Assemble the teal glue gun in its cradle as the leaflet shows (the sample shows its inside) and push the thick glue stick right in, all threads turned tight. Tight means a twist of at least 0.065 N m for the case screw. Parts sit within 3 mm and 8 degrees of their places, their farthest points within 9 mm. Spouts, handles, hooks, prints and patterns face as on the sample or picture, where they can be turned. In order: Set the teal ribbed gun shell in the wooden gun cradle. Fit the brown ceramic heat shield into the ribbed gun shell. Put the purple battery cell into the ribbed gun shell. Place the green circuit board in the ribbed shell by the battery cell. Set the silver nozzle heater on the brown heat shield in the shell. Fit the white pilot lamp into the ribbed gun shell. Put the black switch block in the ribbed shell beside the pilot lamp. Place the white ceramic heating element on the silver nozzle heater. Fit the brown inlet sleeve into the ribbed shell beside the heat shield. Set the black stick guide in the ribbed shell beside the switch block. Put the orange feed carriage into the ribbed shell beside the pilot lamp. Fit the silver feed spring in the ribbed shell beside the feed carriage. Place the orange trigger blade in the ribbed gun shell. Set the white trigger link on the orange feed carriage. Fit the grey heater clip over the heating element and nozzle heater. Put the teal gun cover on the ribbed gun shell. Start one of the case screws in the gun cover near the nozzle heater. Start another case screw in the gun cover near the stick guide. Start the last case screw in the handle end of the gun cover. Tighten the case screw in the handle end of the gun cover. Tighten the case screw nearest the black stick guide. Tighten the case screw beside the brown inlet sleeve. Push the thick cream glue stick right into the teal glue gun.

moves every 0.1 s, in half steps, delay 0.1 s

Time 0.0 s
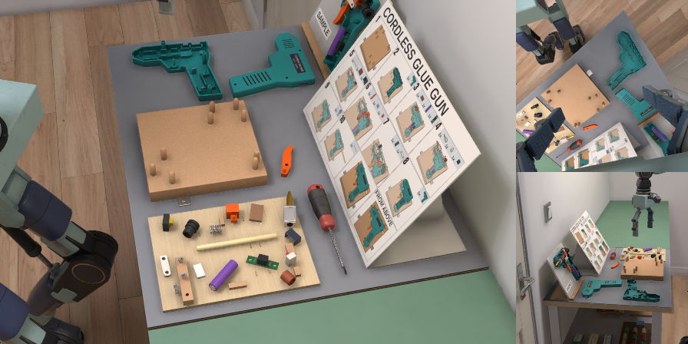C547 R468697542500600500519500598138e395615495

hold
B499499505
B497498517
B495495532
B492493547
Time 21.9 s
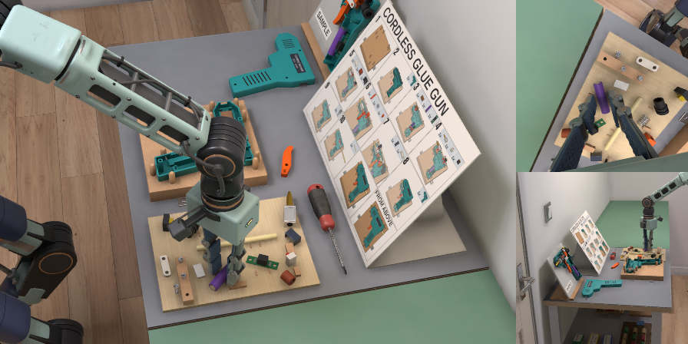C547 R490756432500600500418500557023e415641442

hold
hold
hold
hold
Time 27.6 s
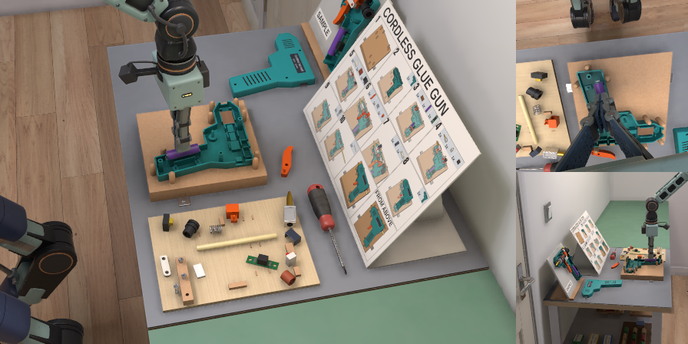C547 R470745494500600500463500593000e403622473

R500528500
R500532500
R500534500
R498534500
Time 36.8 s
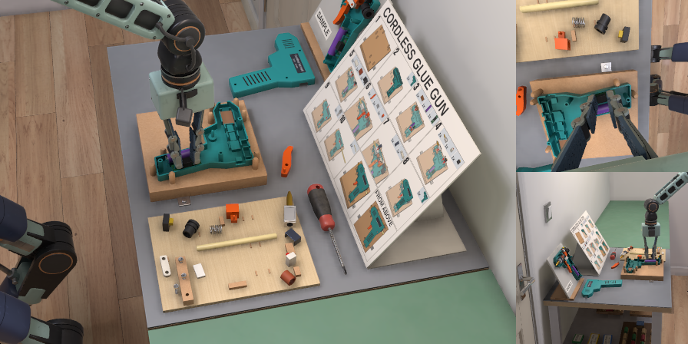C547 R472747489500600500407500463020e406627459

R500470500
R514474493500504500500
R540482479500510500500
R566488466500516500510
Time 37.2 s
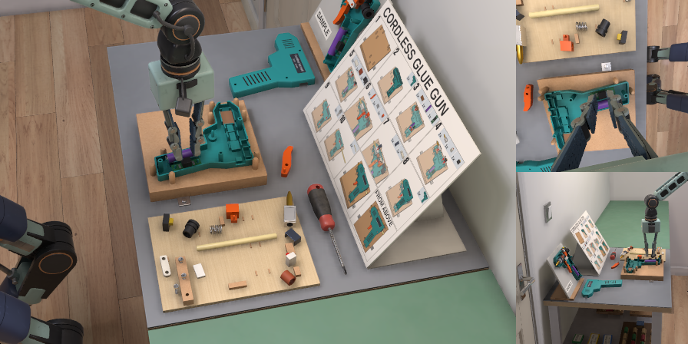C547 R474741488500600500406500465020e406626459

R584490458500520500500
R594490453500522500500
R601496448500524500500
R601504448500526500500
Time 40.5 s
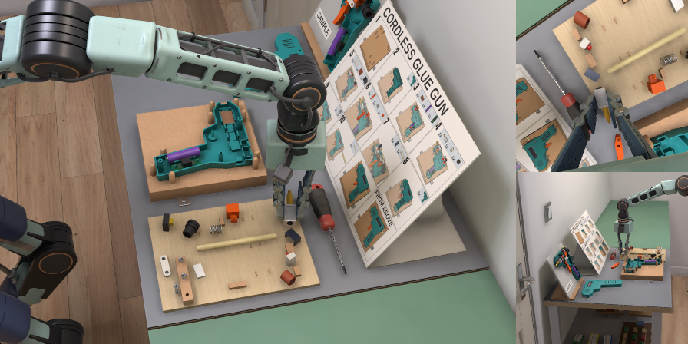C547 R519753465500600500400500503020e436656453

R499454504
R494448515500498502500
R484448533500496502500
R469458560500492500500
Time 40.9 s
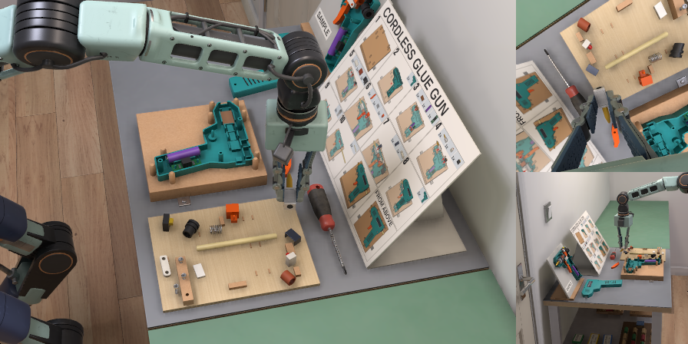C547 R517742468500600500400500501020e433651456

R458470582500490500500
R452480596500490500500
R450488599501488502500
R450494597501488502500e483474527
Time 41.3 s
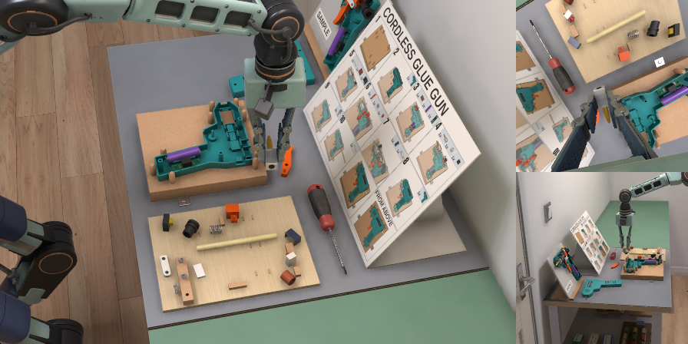C547 R507737488500600500400500493020e427641462

R450500599502488500500e487480528
R449506601500488500500e491482531
R452510597500490500500
R456512588501490502500
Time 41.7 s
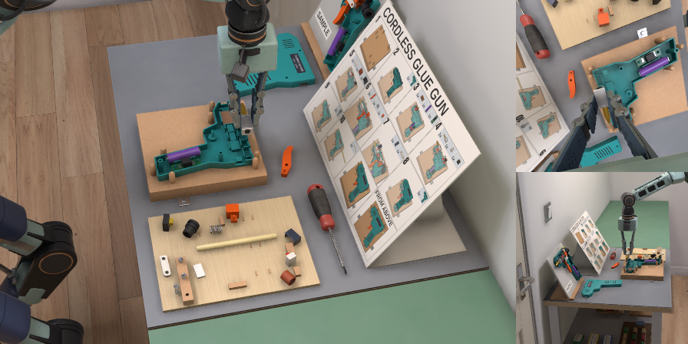C547 R496738510500600499401500484020e425637469

R461512575501490502500
R472514555
R481516535500496500500
R492512517
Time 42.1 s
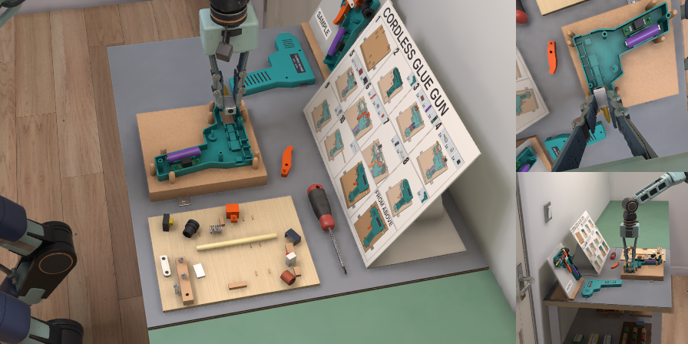C547 R490741522500600499402500479020e425637474

hold
hold
hold
hold
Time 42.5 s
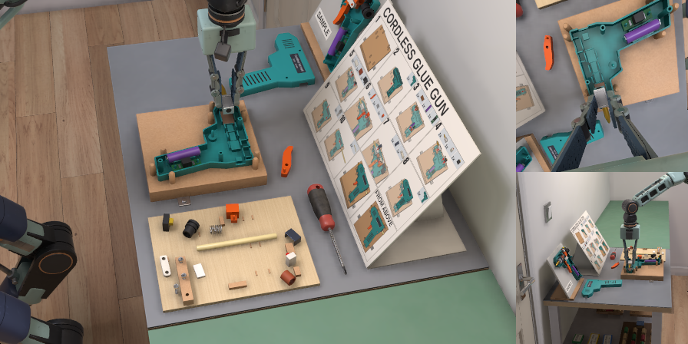C547 R490742523500600500402499479020e426637475

R500510498
R500520498502500499500
R500522500
R500518500
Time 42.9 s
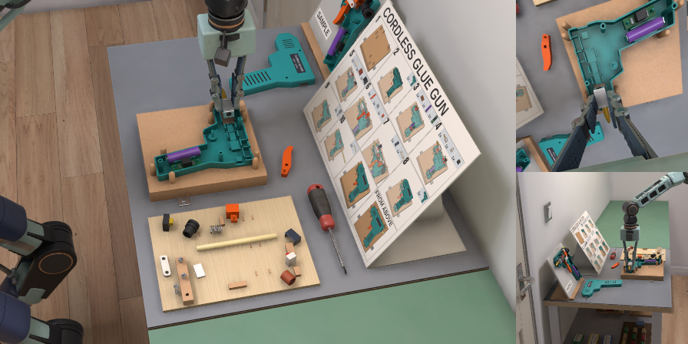C547 R490745523500600501402500479020e426638474

R500516500
R500516500
R500510500
hold
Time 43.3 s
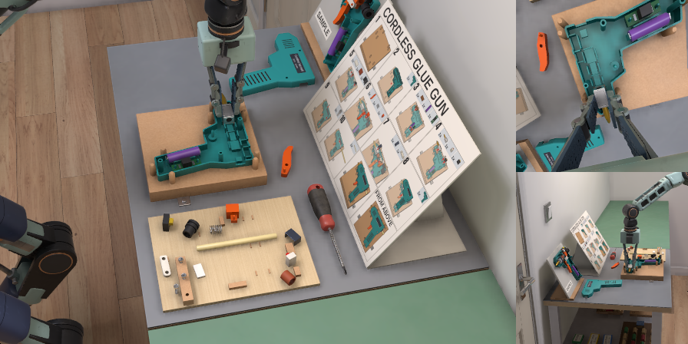C547 R490749523500600501402500479020e428639474

hold
R500500500500500500510
R500500500500500500504
hold
hold
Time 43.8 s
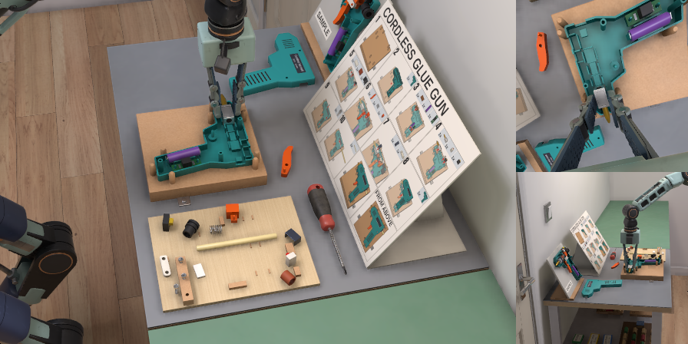C547 R490749523500600500402500479025e428639475

R500498500
R500490500
R500478500
R500470498
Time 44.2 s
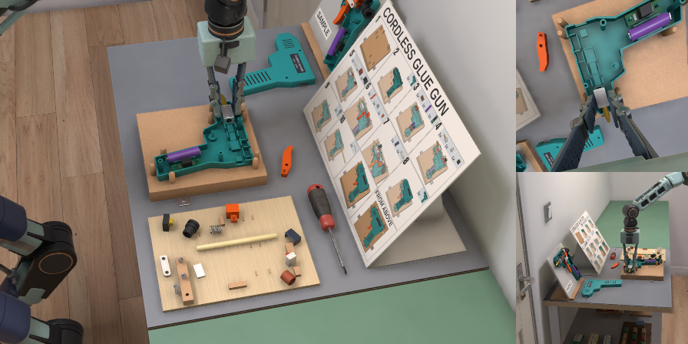C547 R490747523500600501402500479024e427638474

R501468494
R511478470500496500500
R523488440500492500500
R532492409500490502500
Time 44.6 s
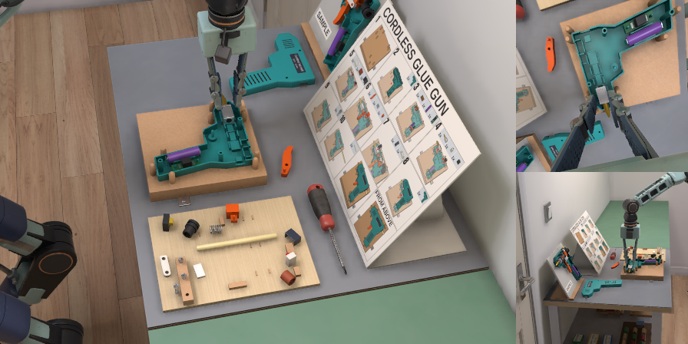C547 R491741518500600500403501477024e425636471

R536490393500486500500e499512446
R540490386500484500500
R540492384498484500500
R540498384498486500500
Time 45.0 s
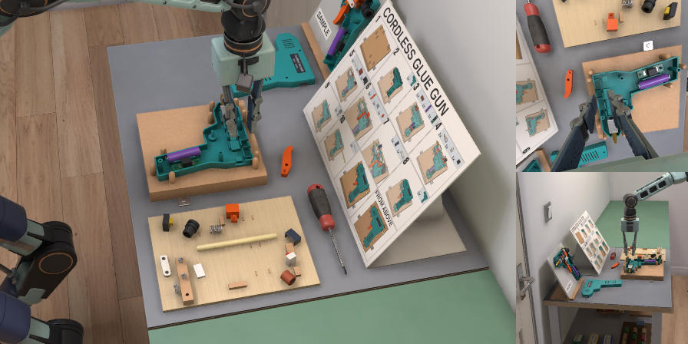C547 R500739495500600501406500467024e424640460

R541500382500486500500
R540504384500484500500
R542506385498484500500
R542510385498486500500
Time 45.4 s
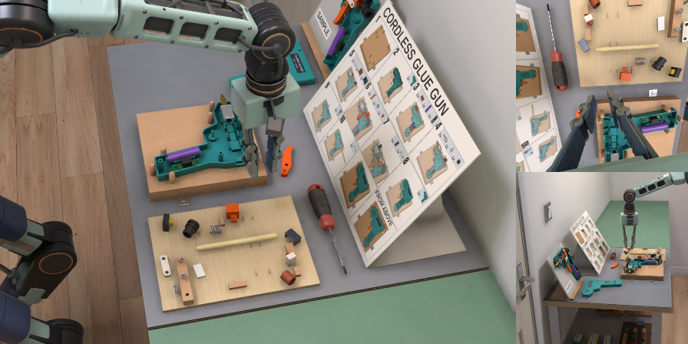C547 R508740469500600501410500456024e427647450

R539512388499486498500e517548457
R535520395499486498500
R531528413500488500500
R522534444498492500500
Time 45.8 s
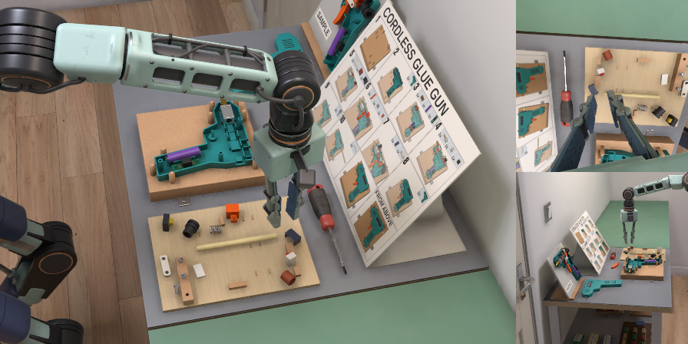C547 R516743446500600501415500447024e431658442

R511536472
R504520493
hold
hold
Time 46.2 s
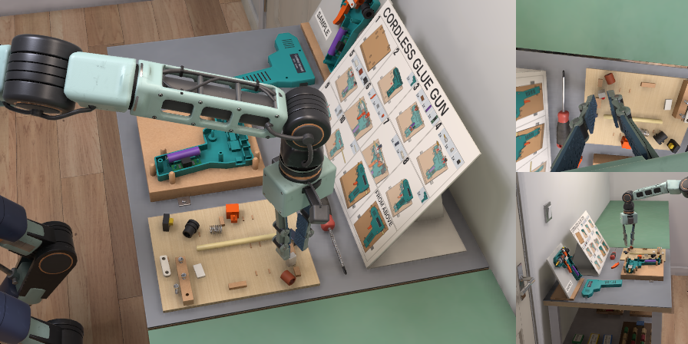C547 R519749440500600500417500445024e433661441

R500500500
R500502500
R500514500
R498524500
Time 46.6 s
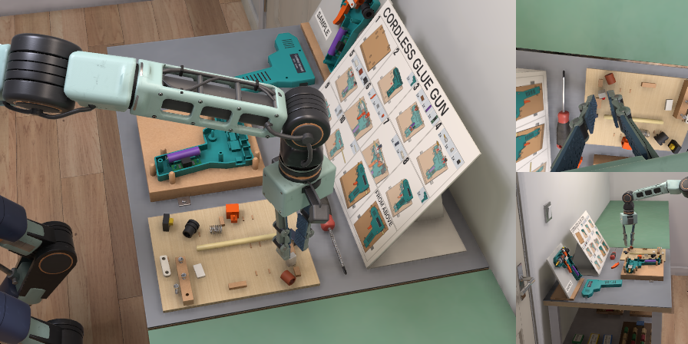C547 R519749440500600500417500445024e433662441

R498528500
R500522500
R500512500
R500504500500500500486
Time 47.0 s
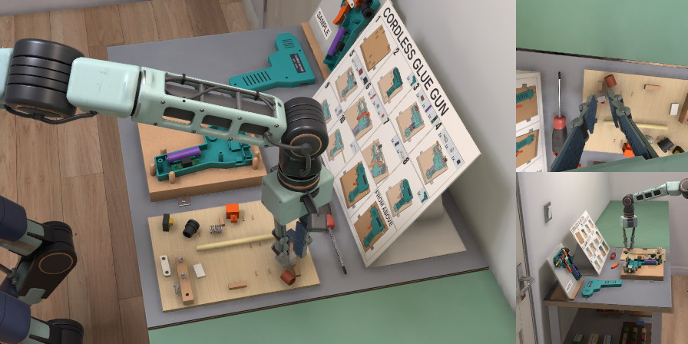C547 R518755440500600500417500445024e433663440

hold
hold
hold
hold
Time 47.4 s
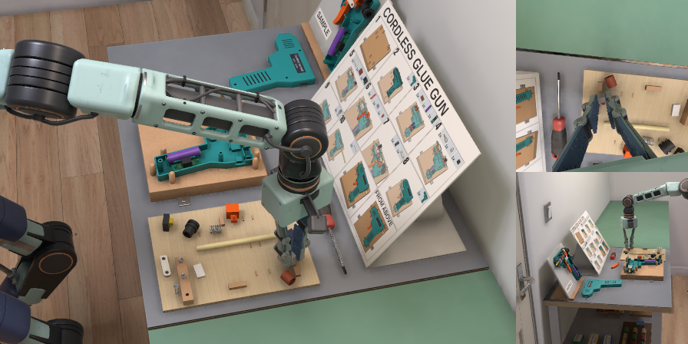C547 R518755440500600500417500445015e433663440

hold
R500498500502500500495
hold
R500500500500500500500
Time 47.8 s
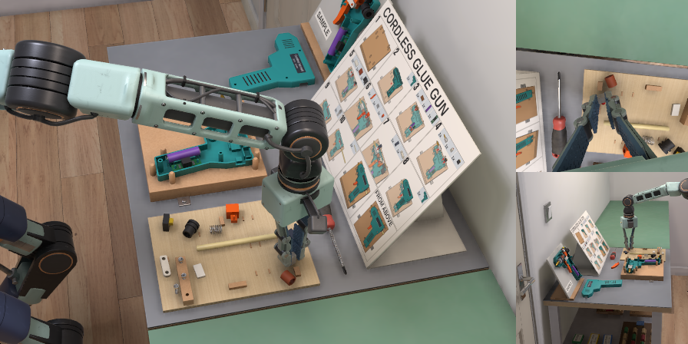C547 R518754440500600501417500445014e433663440

hold
hold
hold
hold
R500488500
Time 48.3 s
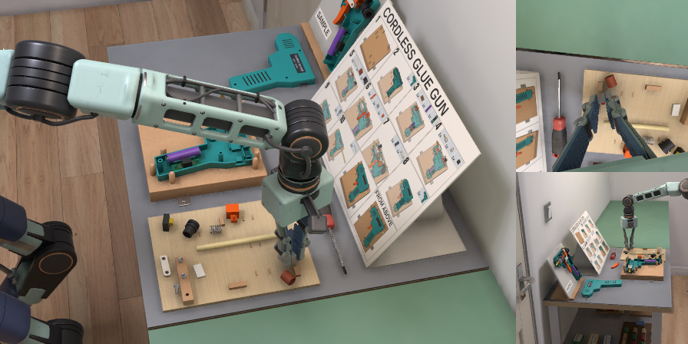C547 R518755440500600500417500445014e433663440

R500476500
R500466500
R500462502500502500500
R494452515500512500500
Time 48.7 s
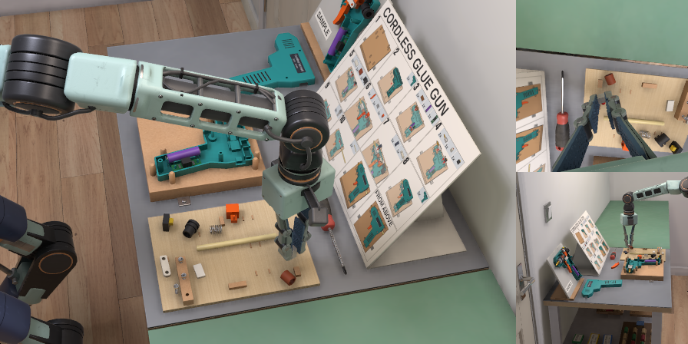C547 R518748440500600500416500445014e432661441

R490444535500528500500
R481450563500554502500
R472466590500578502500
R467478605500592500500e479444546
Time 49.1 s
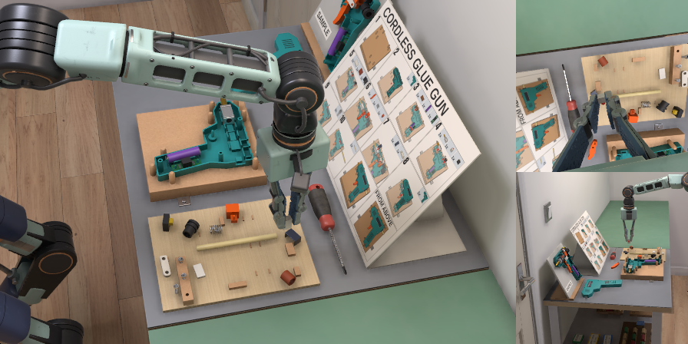C547 R514738453500600500402500481014e429650448

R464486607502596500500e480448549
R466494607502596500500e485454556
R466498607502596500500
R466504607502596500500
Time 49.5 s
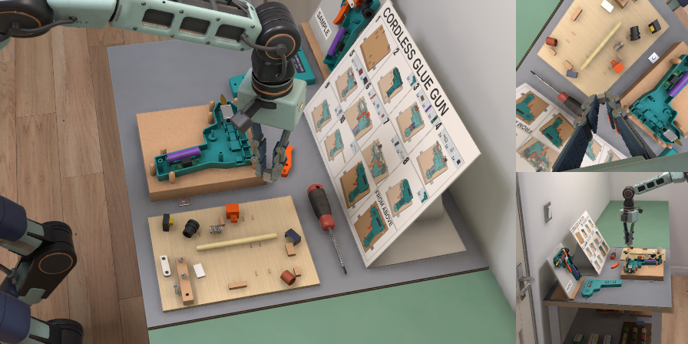C547 R507736477501600500414501551015e424639460

R467510605502596500500
R470512598501590502500
R474512584502578500500
R479516563500556500500
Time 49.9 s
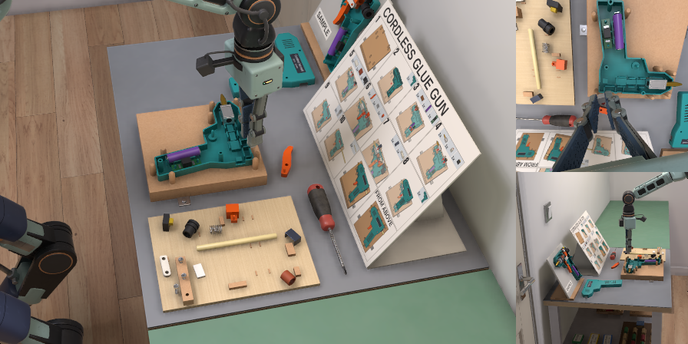C547 R500738498500600500463500593014e423634474

R486516540500534500500
R495510519502516500500
R499504504502506500500
hold
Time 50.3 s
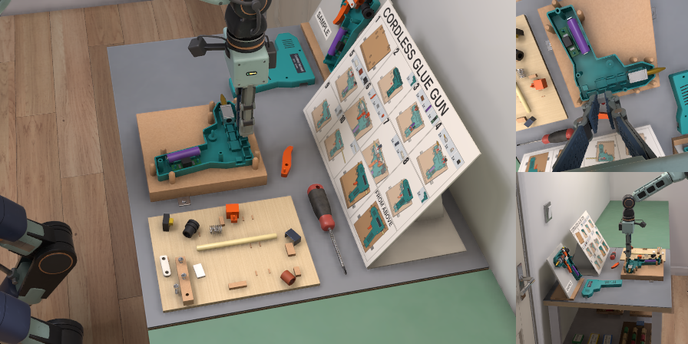C547 R498741503500600500479500598014e423634477

hold
R498508500
R499518498
R499520498
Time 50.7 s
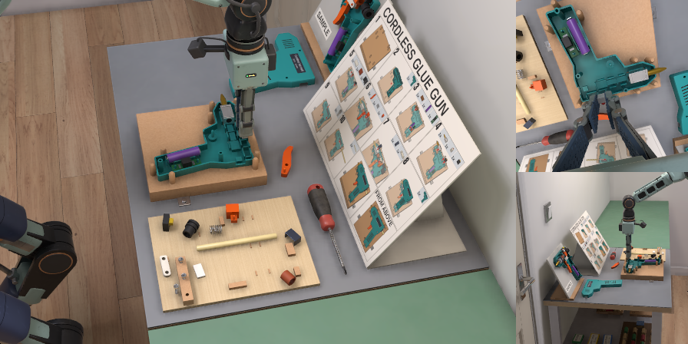C547 R498743503500600500479500598014e423634477

R500516500
R500512500
R500508500
R500504500
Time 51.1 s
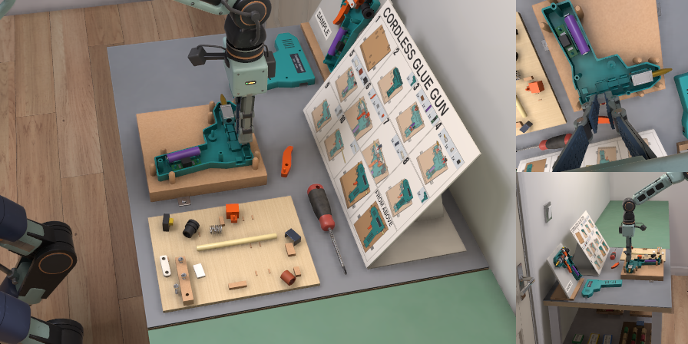C547 R498745503500600500479500598014e424635477

R502504500
R502508500
R500512500
R500514500
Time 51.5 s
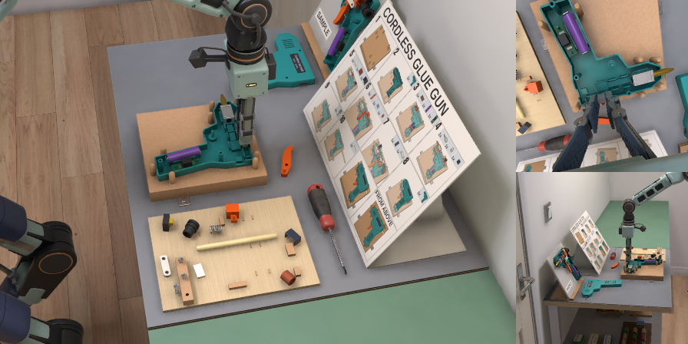C547 R498746503500600500479500598014e425636477

R500518500
hold
hold
R500512502
R500504502
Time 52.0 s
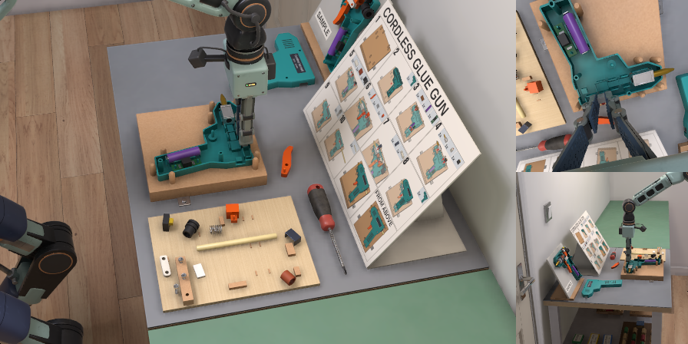C547 R498746503500600500479500598014e425636477

hold
R500502500
R502500500
hold
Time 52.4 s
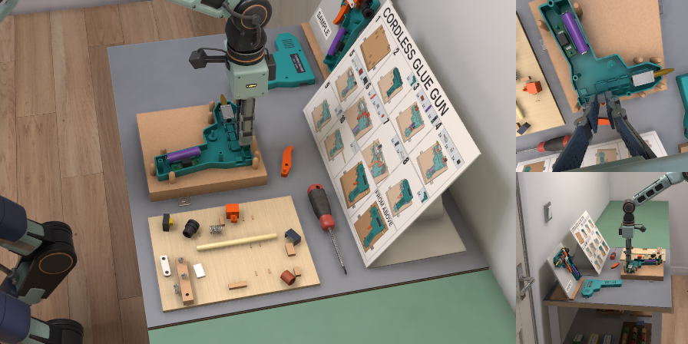C547 R499747503500600500479500598014e425636477

hold
R500500502
hold
R498500501
hold
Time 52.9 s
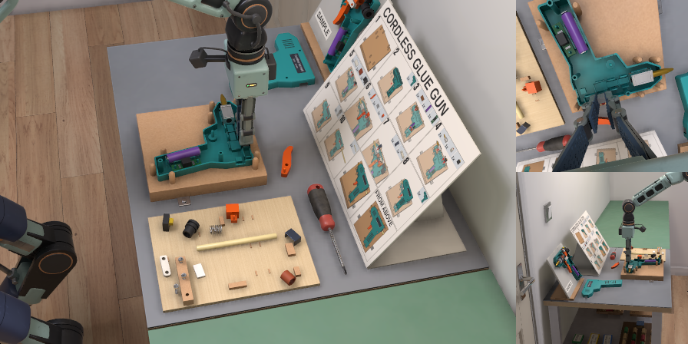C547 R499747503500600500479500598014e425636477

R498500500
R499500498
hold
R500500498
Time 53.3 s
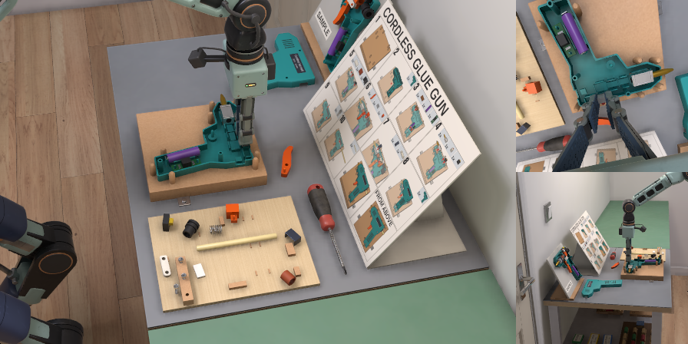C547 R498747503500600500479500598014e425635477

R502500499
hold
R500502502
R500508502
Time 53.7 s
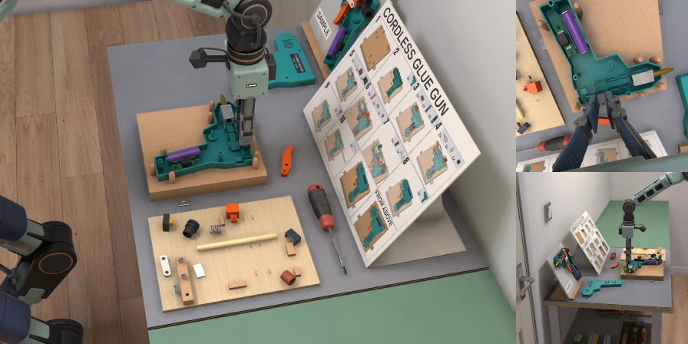C547 R498747503500600500479500598014e425636477

R500512500
R500510500
hold
hold
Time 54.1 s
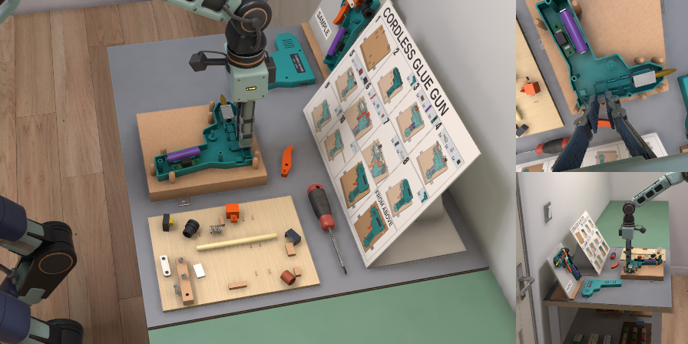C547 R498749503500600500479500598014e426636477

hold
R500500500500500500510
R500500500500500500504
hold
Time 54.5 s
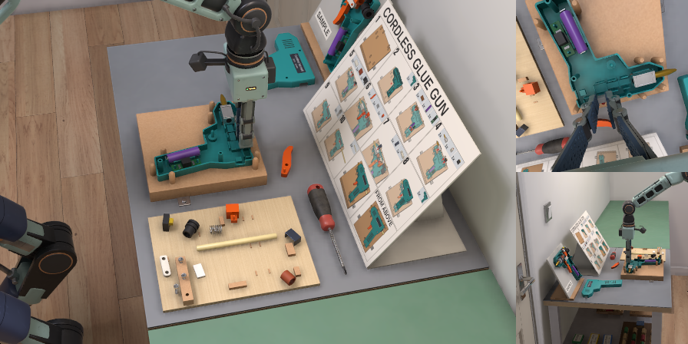C547 R498749503500600500479500598023e426636477

hold
hold
hold
R500494500
R500484500
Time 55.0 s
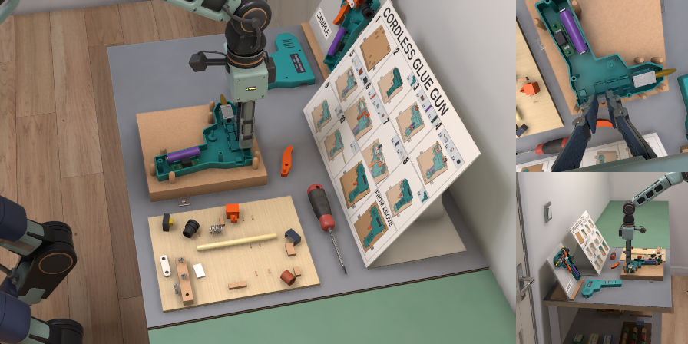C547 R498748503500600500479500598018e425636477

R500474500
R500468500e491494494
R491472487500488500500
R474480463500470500500
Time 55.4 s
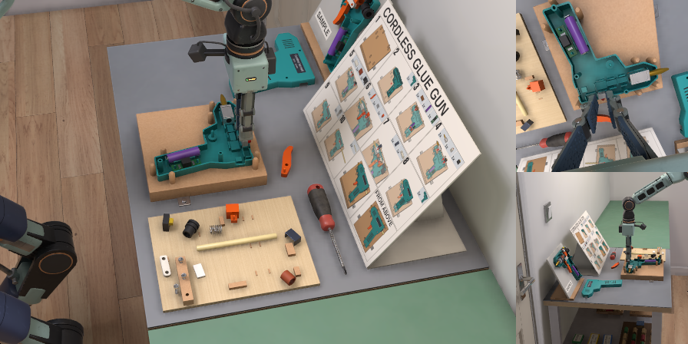C547 R498742502500600500476500597018e423634476

R454486442500450500500
R442488424500434500500
R434490414500424502500
R431494409500422502500
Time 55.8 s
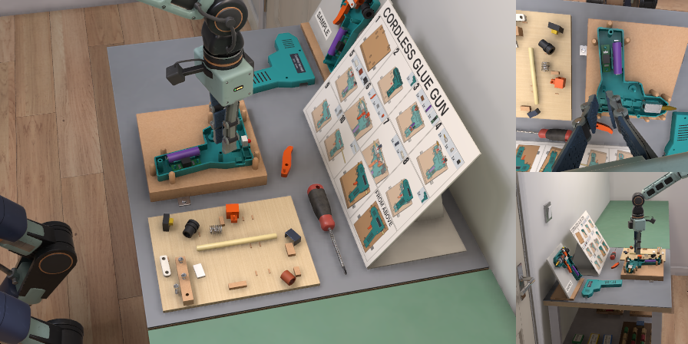C547 R486739487500600500435500576018e411627467

R431502409500420502500
R431508409500418502500
R436516417500424502500e449488463
R444526427500434500500e461494464
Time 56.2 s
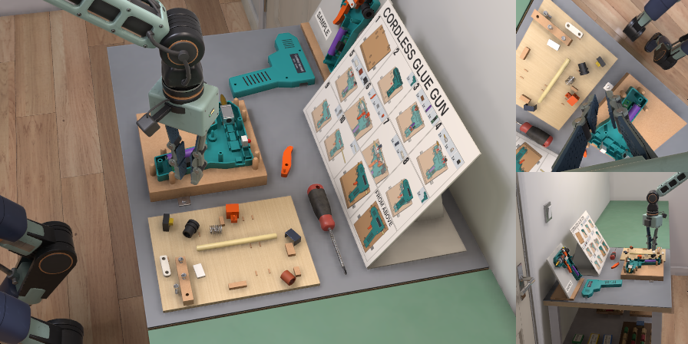C547 R471741468500600501404500526018e398623459

R458530445498452500500e478500472
R476532470498474501500e496506481
R491526487500488502500e507508489
R497512495e505502495
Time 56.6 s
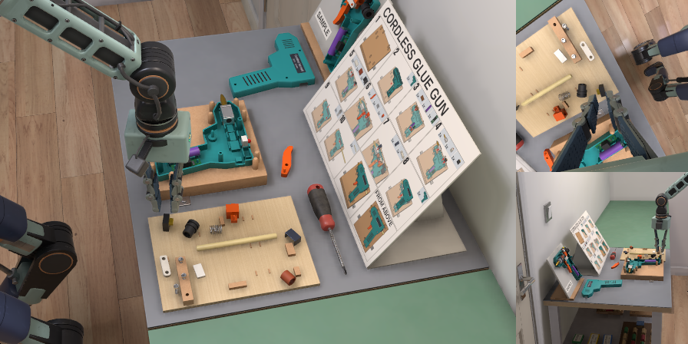C547 R465747460500600500400500502018e395623454

hold
hold
hold
R500514500
R500526500500502500500
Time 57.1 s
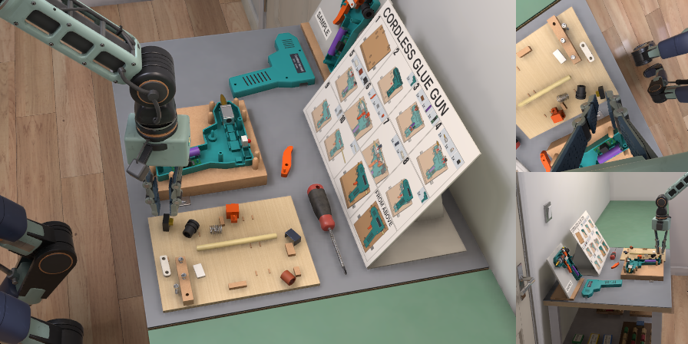C547 R465748460500600500400500502018e396624454

R500528500
R500522500
R500512500
R500504500500500500489
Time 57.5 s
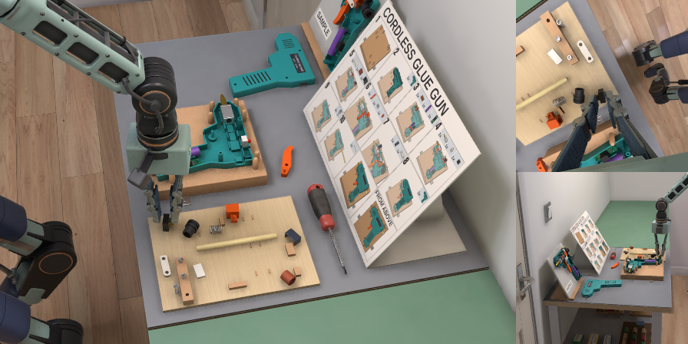C547 R464753460499600500400499503018e399625452

hold
hold
hold
hold
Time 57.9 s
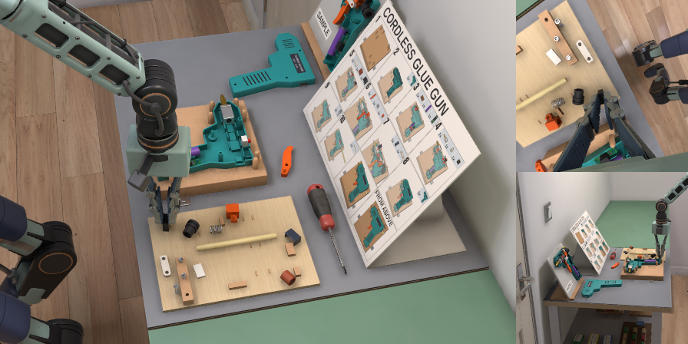C547 R464754460500600500400500503010e399625452

R500500500500500500497
hold
hold
R500486500
R500472500
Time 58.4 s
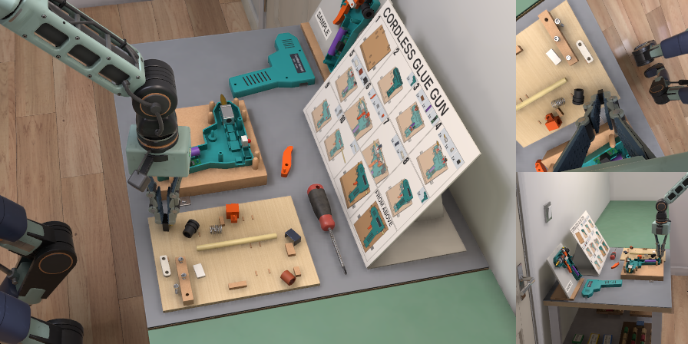C547 R464753460499600500400499503009e398625453

R500462500
R501456502
R511450513500498500500
R523448524500496500500
